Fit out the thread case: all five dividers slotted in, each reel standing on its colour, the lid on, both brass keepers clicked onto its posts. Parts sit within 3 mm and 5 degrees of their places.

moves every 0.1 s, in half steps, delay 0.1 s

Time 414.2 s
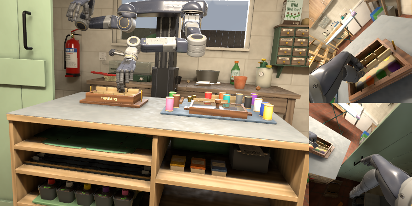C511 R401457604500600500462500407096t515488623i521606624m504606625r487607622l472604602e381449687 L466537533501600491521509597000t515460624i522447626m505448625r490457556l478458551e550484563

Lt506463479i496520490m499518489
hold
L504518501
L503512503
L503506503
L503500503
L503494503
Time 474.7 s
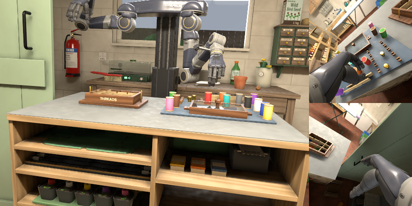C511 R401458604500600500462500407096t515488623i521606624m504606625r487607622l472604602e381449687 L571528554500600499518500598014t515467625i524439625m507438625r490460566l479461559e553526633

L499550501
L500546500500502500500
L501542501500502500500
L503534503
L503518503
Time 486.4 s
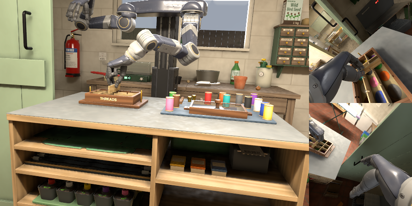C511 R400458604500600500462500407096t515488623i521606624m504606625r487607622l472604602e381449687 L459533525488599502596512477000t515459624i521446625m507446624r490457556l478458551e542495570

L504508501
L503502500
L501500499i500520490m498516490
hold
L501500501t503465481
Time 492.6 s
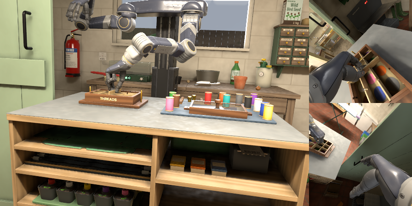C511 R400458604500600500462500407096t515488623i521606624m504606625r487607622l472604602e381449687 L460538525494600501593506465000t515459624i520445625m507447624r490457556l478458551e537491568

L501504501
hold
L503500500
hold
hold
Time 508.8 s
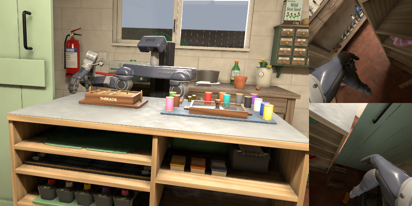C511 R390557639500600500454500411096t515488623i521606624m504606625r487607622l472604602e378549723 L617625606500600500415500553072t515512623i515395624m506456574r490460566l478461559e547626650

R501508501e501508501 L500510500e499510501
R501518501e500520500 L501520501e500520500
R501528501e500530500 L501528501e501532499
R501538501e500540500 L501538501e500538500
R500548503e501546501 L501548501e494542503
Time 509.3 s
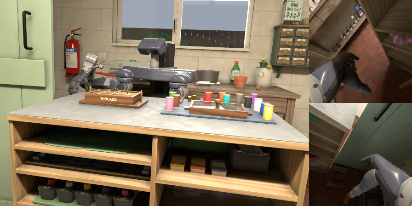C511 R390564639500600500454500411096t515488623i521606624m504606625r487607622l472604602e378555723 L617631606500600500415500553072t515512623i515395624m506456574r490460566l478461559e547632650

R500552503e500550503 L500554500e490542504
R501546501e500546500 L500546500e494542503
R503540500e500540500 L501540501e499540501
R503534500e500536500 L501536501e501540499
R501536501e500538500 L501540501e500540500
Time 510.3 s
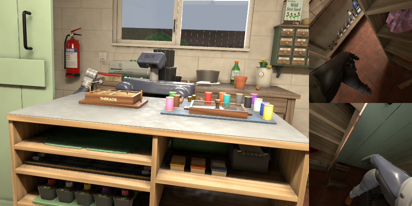C511 R390587639500600500454500411096t515488623i521606624m504606625r487607622l472604602e378579724 L617655606500600500415500553072t515512623i515395624m506456574r490460566l478461559e546654651

R501538501e500540500 L501540501e500540500
R501538501e500540500 L501540501e500540500
R501540501e500542500 L501540501e500540500
R501538501e500540500 L500538500e501540499
R501538501e500538500 L500538500e501540499
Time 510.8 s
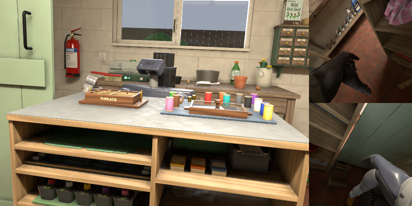C511 R390598639500600500454500411096t515488623i521606624m504606625r487607622l472604602e378590723 L617666606500600500415500553072t515512623i515395624m506456574r490460566l478461559e546665650

R501538501e500538500 L501540501e500540500
R501536501e500538500 L501538501e503540500
R500530503e499534499 L500532500e508540497
R500520500e500524497 L500520500e510532496
R500508500
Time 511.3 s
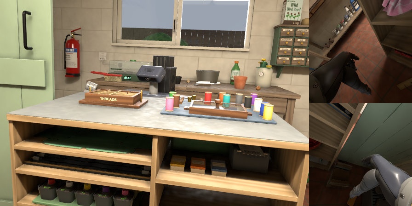C511 R390607639500600500454500411096t515488623i521606624m504606625r487607622l472604602e378599723 L617675606500600500415500553072t515512623i515395624m506456574r490460566l478461559e547676650

L501502501
hold
hold
hold
hold
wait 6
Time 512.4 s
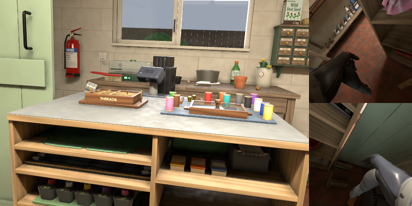C511 R390608639500600500454500411096t515488623i521606624m504606625r487607622l472604602e378599723 L617675606500600500415500553072t515512623i515395624m506456574r490460566l478461559e547676650

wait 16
L489528494t500490502i499511502
L476560490t500484501i499517498
L466582489t500485499i500515497
L463590486t500490494i500512488
L460596486t500490488i501511485
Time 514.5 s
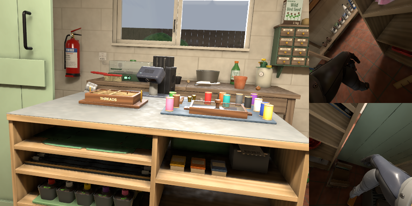C511 R390608639500600500454500411096t515488623i521606624m504606625r487607622l472604602e378599723 L610691604500600500415500553044t515494622i515415620m506456574r490460566l478461559e532675657

L460598486500498500500t501490484i500504492
L460596486t500495491i501503494
L460596483t500498497i500499500l501500500
L462596485t500496500i501505498m500500499r500500499
L460596486t500498497i500501498m500501500r500500501
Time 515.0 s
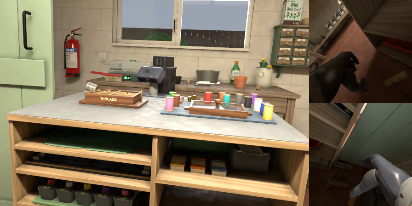C511 R390608639500600500454500411096t515488623i521606624m504606625r487607622l472604602e378599723 L599718600500600501415500553031t516485610i516422609m506456574r490460565l479461559e520671666

L462596485499498499500t500496500i501505499m500500499r500500499
L465598485t500500498i500499499m500500501r500500501
L467598485t500501499
L470600485
L473600485
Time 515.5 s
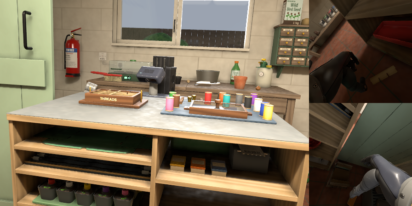C511 R390608639500600500454500411096t515488623i521606624m504606625r487607622l472604602e378599723 L589745595500600500414500552029t516483607i516423607m506456575r490460566l479461559e519670667

L477596486
L483582489e531512486
L487564490
L493536493499500501500
hold
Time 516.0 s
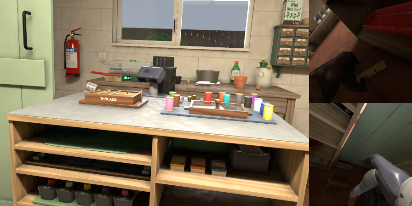C511 R390608639500600500454500411096t515488623i521606624m504606625r487607622l472604602e378599723 L585765592500600500415500552029t516484607i516423607m506456575r490460566l479461559e526673663

hold
hold
L500524497
L500548494
L500554497
L500550500500498500500
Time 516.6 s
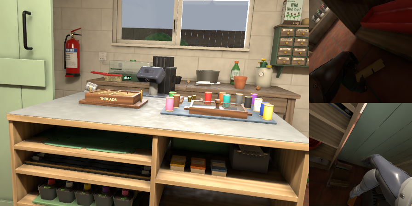C511 R390608639500600500454500411096t515488623i521606624m504606625r487607622l472604602e378599723 L585771591500600500415500552029t516484607i516423607m506456575r490460566l479461559e531675660

L500536500
L501520499
L500510500
hold
hold
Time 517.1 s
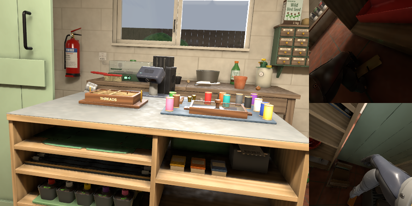C511 R390608639500600500454500411096t515488623i521606624m504606625r487607622l472604602e378599723 L585778591500600500414500551029t516484607i516423607m506456575r490460566l479461559e536675658

Lt501496499i501504500
Lt501495499i501505500
Lt501495499i500505500
Lt500497500i500505500
Li500505500
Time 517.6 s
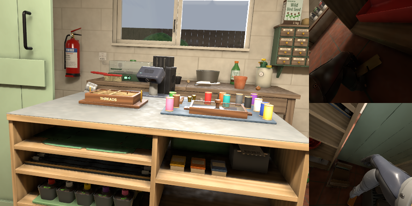C511 R390608639500600500454500411096t515488623i521606624m504606625r487607622l472604602e378599723 L585778591500600500414500551021t517478606i517429607m506456575r490460566l479461559e536675658

Lt500498500i500505500
Lt501498500i501505500
Li500502500
Lm500500499r500500499
Lt500497499i500503498m500500497r500500497l500500498
hold
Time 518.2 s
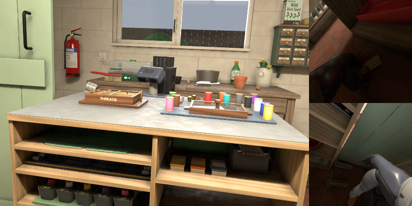C511 R390608639500600500454500411096t515488623i521606624m504606625r487607622l472604602e378599723 L585778591500600500414500551017t517477607i517432608m506456574r490460565l479461559e536675658

Lt500496498i501505498m500500497r500500497l501500497
Lm500500497r500500497
Lt500497499m500500497r500500497l501499498
Lm500500497r500500497l500500498
L500498500
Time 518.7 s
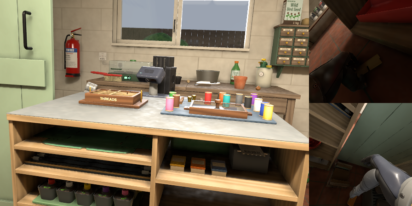C511 R390608639500600500454500411096t515488623i521606624m504606625r487607622l472604602e378599723 L585778591500600500414500551017t517476607i517432608m506456569r490460561l479460555e536675658

L500492500m500500497r500499498l500500498
L500486500
L501484499
L501482499m500499498r499499499l500499499
L500480500
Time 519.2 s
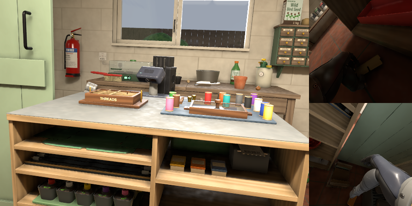C511 R390608639500600500454500411096t515488623i521606624m504606625r487607622l472604602e378599723 L585774591500600500414500551017t517476607i517432608m506456565r490458558l479460553e533675659

L500478500
L500472500
L500470500
L500480500
hold
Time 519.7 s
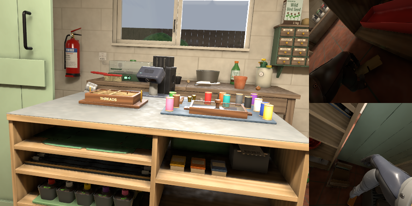C511 R390608639500600500454500411096t515488623i521606624m504606625r487607622l472604602e378599723 L585768591500600500414500551018t517476607i517432608m506455564r490458558l479459552e529674661

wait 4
L499500499
hold
hold
hold
L507472504
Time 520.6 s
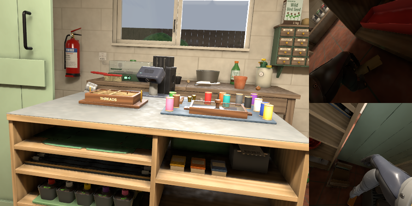C511 R390608639500600500454500411096t515488623i521606624m504606625r487607622l472604602e378599723 L585768591500600500414500551018t517476607i517432608m506455564r490458558l479459552e529674661

L513444510
L514428511
L516424513
L518422513
L521424513t499496498i501505499r500499499l500499500
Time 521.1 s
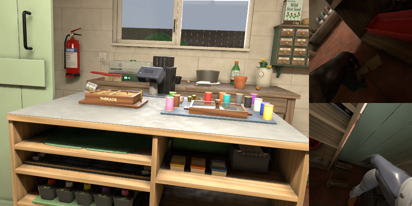C511 R390608639500600500454500411096t515488623i521606624m504606625r487607622l472604602e378599723 L589749594500600500414500551018t517476607i517432608m506455564r490458558l479459552e522671667

L524422513
L526422511
L527422513
L530420513
L533420513
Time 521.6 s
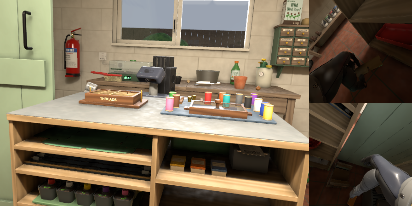C511 R390608639500600500454500411096t515488623i521606624m504606625r487607622l472604602e378599723 L595730597500600500414500551017t516476607i518432608m506455564r490457557l478458552e521670669

L534420511
L533420510
L533420510
L534420511
L535420512
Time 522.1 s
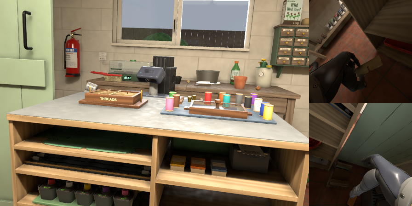C511 R390608639500600500454500411096t515488623i521606624m504606625r487607622l472604602e378599723 L605705601500600500414500551017t516476607i518432608m506455564r490457557l478458552e526673665

L535420512
L534420511
L534420511
L534420511
L531428511
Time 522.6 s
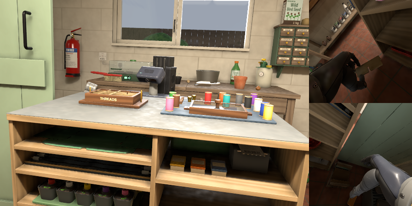C511 R390608639500600500454500411096t515488623i521606624m504606625r487607622l472604602e378599723 L613686603500600500414500551017t516476607i518432608m506455564r490457557l478458552e539676653

L524442510
L514468506
hold
L501500501
hold
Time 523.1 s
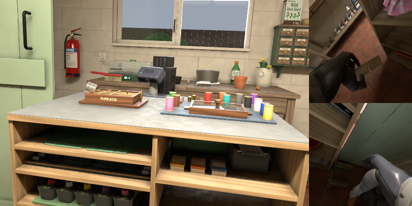C511 R390608639500600500454500411096t515488623i521606624m504606625r487607622l472604602e378599723 L617675605500600500414500551017t516476607i518432608m506455564r490457557l478458552e547676648

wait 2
R501498501 L500498500
R501492501 L500494500e503494503
R501486501e500486500 L500488500e503486503
R501480501e500480500 L501480501e499480501
R501474501e500476500 L501474501e500474500
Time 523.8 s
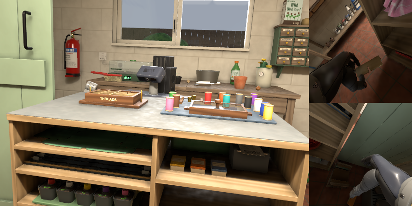C511 R390604639500600500454500411096t515488623i521606624m504606625r487607622l472604602e378596723 L617672605500600500414500551017t516476607i518432608m506455564r490457557l478458552e547673648

R501468501e500470500 L500468500e500468500
R501462501e500464500 L500464500e500462500
R501456501e500458500 L501458501e501460499
R501450501e500454497 L501452501e507458496
R501450501e500454497 L500452500e507458496
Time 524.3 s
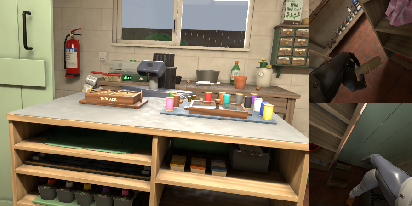C511 R390594639500600500454500411096t515488623i521606624m504606625r487607622l472604602e378586723 L617662605500600500414500551017t516476607i518432608m506455564r490457557l478458552e548663648

R501454501e499456499 L500454500e504460499
R501458501e500460500 L501460501e501460499
R501460501e500462500 L501462501e500460500
R501460501e500462500 L500462500e500460500
R501460501e500460500 L500460500e500460500
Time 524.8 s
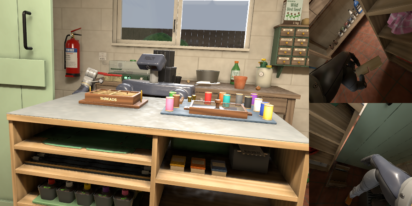C511 R390582639500600500454500411096t515488623i521606624m504606625r487607622l472604602e378574723 L617650605500600500414500551017t516476607i518432608m506455564r490457557l478458552e548652648

R501460501e500462500 L501462501e499460501
R501460501e500460500 L501460501t501497499e500460500
R501460501e500460500 L501460501e500460500
R501458501e500458500 L501458501e501460499
R501458501e500460500 L501460501e500460500
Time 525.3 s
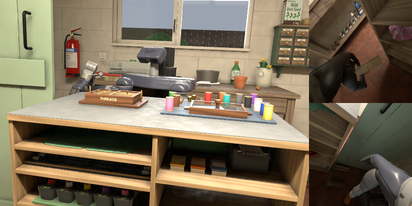C511 R390571639500600500454500411096t515488623i521606624m504606625r487607622l472604602e378563723 L617639605500600500414500551017t517476607i518432608m506455564r490457557l478458552e548641647

R501460501e500462500 L500462500e499460501
R501460501e500462500 L500462500e499460501
R501460501e500462500 L501462501e500460500
R501460501e501462501 L501460501e500460500
R501460501e501460501 L501460501e500460500
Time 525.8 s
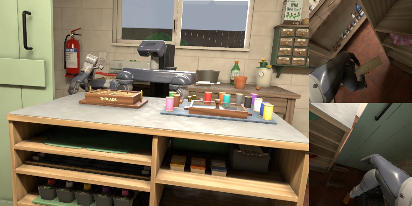C511 R390560639500600500454500411096t515488623i521606624m504606625r487607622l472604602e378553723 L617628605500600500414500551017t517476607i518432608m506455564r490457557l478458552e548630648

R500460503e501460501 L501460501e499460501
R500456503e500458500 L501458501e500458500
R501456501e500458500 L501458501e500458500
R501456501e500458500 L501456501e501458499
R501458501e500460500 L500458500e500458500
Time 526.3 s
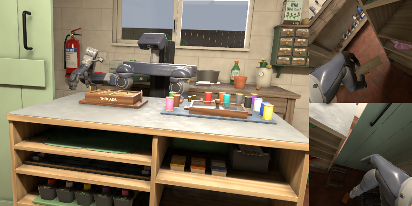C511 R390549639500600500454500411096t515488623i521606624m504606625r487607622l472604602e378541723 L617617605500600500414500551017t517476607i518432608m506455564r490457557l478458552e548619648

R501456501e500458500 L500458500e500458500
R501458501e500458500 L500460503e499460501
R501460501e500462500 L501462501e499460501
R501460501e500460500 L501460501e500460500
R501458501e500458500 L501458501e501460499
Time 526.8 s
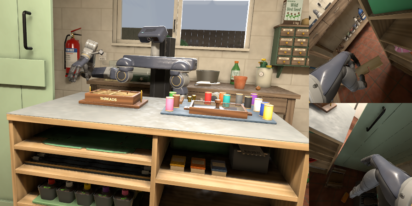C511 R390538638500600500454500411096t515488623i521606624m504606625r487607622l472604602e378530723 L617606605500600500414500551017t517476607i518432608m506455564r490457557l478458552e548608648

R501460501e500460500 L501460501e500460500
R503460503e500462500 L501462501e499460501
R503460503e500462500 L501462501e499460501
R501456501e500460500 L501458501e501460499
R501458501e500460500 L501460501e500460500
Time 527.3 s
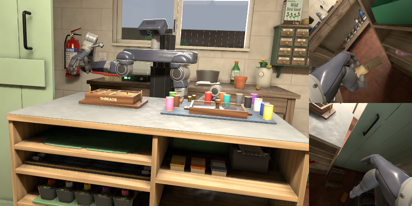C511 R390527639500600500454500411096t515488623i521606624m504606625r487607622l472604602e378519723 L617595605500600500414500551017t517476607i518432608m506455564r490457557l478458552e548597648

R501460501e500460500 L501460501e499460501
R501460501e501460501 L500460503e499460501
R501458501e500460500 L501460501e500460500
R501458501e500460500 L501460501e499460499
R501460501e500460500 L501460501e499460499
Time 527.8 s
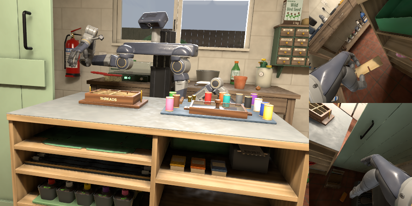C511 R390516638500600500454500411096t515488623i521606624m504606625r487607622l472604602e378508723 L617584605500600500414500551017t517476607i518432608m506455564r490457557l478458552e548586648

R501464504e500464503 L501464501e497460503
R501468504e501468504 L501470501e493460504
R501474501e500472503 L501476501e493466504
R501480501e500480500 L500482500e497478503
R501488501e500488500 L500488500e500488500
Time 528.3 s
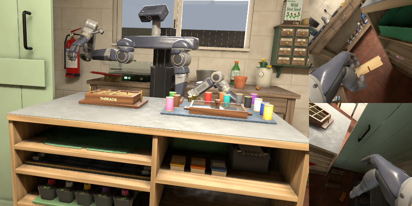C511 R390508639500600500454500411096t515488623i521606624m504606625r487607622l472604602e378500723 L617576605500600500414500551017t517476607i518432608m506455564r490457557l478458552e547576649

hold
hold
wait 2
R501494501 L501496501
R501486501e500490500 L501488501e500490500
R503476503e500478500 L501478501e500478500
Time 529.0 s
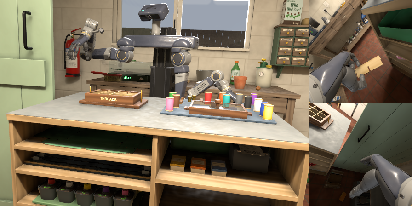C511 R390507638500600500454500411096t515488623i521606624m504606625r487607622l472604602e378498723 L617575605500600500414500551017t517476607i518432608m506455564r490457557l478458552e547575648

R503466503e500468500 L501468501e499466501
R501458501e500460500 L501460501e500460500
R501450501e499452499 L501450501e506456497
R501446501e500450497 L501446501e508456494
R501450501e499454499 L501452501e506458497
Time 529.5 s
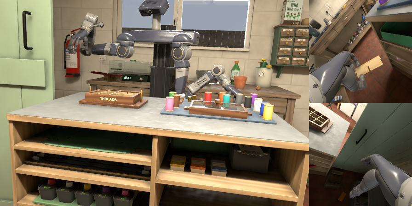C511 R390496639500600500454500411096t515488623i521606624m504606625r487607622l472604602e378487723 L617564605500600500414500551017t517476607i518432608m506455564r490457557l478458552e548564648

R503456503e500458500 L501458501e501460499
R503458503e500460500 L500458503e501460499
R501460501e500462500 L501460501e500460500
R501460501e500460500 L501460501e500460500
R503460503e500462500 L501462501e499460501
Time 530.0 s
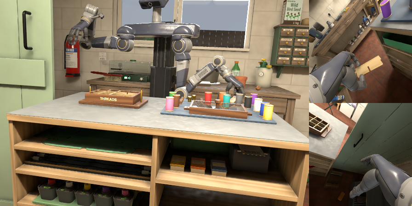C511 R390483638500600500454500411096t515488623i521606624m504606625r487607622l472604602e378475723 L617551605500600500414500551017t517476607i518432608m506455564r490457557l478458552e548553648

R503458503e500460500 L501460501e500460500
R501460501e501462501 L501462501e499460501
R501460501e501460501 L503460503e499460501
R501458504e500458500 L501458504e501458499
R501458504e500460500 L501458501e501460499
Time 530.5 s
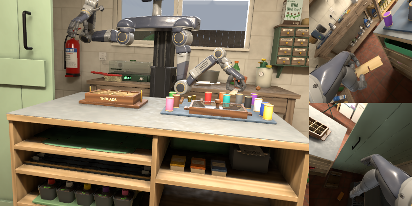C511 R390474638500600500454500411096t515488623i521606624m504606625r487607622l472604602e378464723 L617541605500600500414500551017t517476607i518432608m506455564r490457557l478458552e548542648

R501460501e500462500 L501462501e500460500
R501460501e500462500 L501462501e499460501
R503458503e500460500 L501460501e500460500
R503460503e500460500 L501460501e500460500
R501464501e501462501 L501464501e496460501
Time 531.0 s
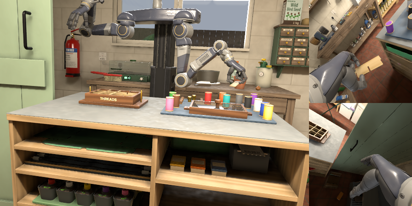C511 R390462639500600500454500411096t515488623i521606624m504606625r487607622l472604602e378454723 L617530605500600500414500551017t517476607i518432608m506455564r490457557l478458552e548531648

R501472501e501468504 L501472501e490460507
R503482503 L501484501e492474506
Lt499497498i501506497
hold
hold
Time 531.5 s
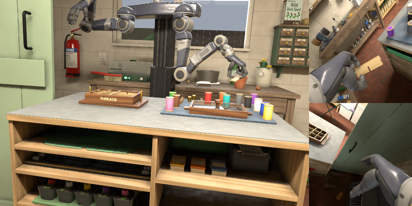C511 R390458639500600500454500411096t515488623i521606624m504606625r487607622l472604602e378449723 L617526605500600500414500551017t517476607i518432608m506455564r490457557l478458552e547526649

hold
hold
B502501501
B510507507
L501500501 B522516517
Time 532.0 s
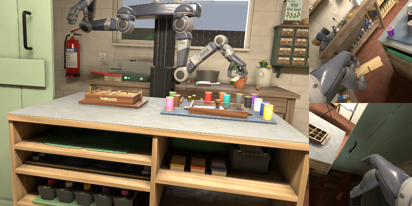C511 R391457637500600500455500411096t515488623i521606624m504606625r487607622l472604602e378449720 L618525605500600499414501551017t517476607i518432608m506455564r490457557l478458552e547526647

B533525525
B538528527
B535526525
B526518519
B512508509
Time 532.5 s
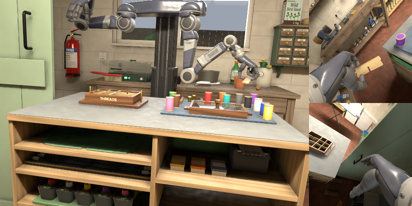C511 R402458600500600501464501407096t515488623i521606624m504606625r487607622l472604602e380449687 L631527590500600501410499543017t517476607i518432608m506455564r490457557l478458552e555526629

hold
hold
hold
hold
hold
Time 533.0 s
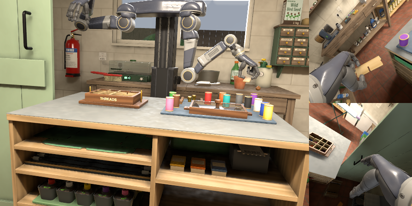C511 R400458605500600500463500407096t515488623i521606624m504606625r487607622l472604602e380449687 L629525593500600500410500543017t517476607i518432608m506455564r490457557l478458552e555526630

hold
hold
hold
hold
L486496477500508500500
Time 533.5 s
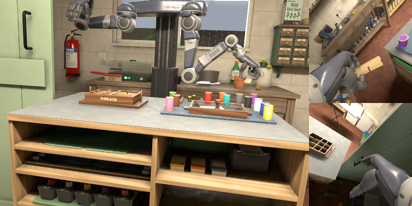C511 R401457604500600500463500407096t515488623i521606624m504606625r487607622l472604602e380449687 L630525593500600500410500543017t517476607i518432608m506455564r490457557l478458552e555526629

L470496448499518501500
L460496432499522501500
L457494430499524501500
L456492431496524501500
L457492432496524501500
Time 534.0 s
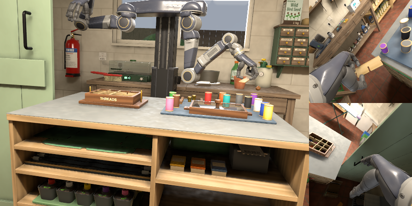C511 R401458604500600500463500407096t515488623i521606624m504606625r487607622l472604602e380449687 L618524574499600498421500561017t517476607i518432608m506455564r490457557l478458552e556526628

L457492430499524501500
L457494430497524503500
L457494430497524503500
L456494428497526503500
L456496428497524503500
